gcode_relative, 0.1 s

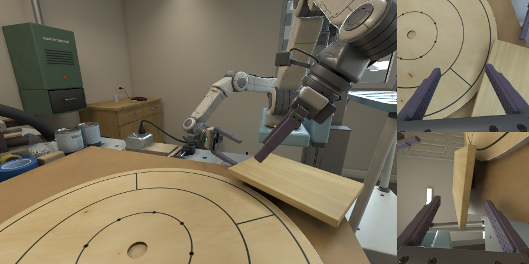R 433 357 976, -85 50 -17, 15 -9 -99, 79. L 342 586 1089, 54 -8 -84, -14 -99 0, 80. Camera 349 981 1234, 32 -90 -29, -94 -33 -1

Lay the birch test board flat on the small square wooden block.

T1 G91 G1 X4.1 Y-2.2 Z5.2 A-0.4 B-0.9 C-0.2 S80.0
